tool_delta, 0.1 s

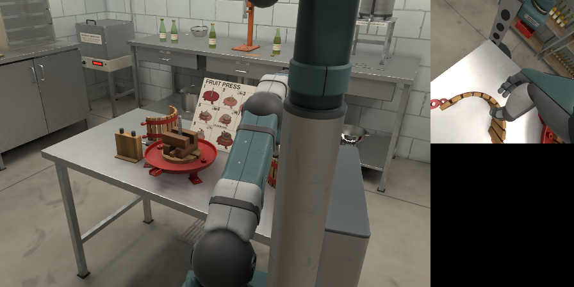R 241 556 1072, 25 91 33, -45 41 -79, 37, tips 15 21 125, 21 73 126, 4 73 125. Base. Camera 716, 0 44 90, 100 -1 0

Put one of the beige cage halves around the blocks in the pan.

R499506513500500500490t501509498i500493498m500497499
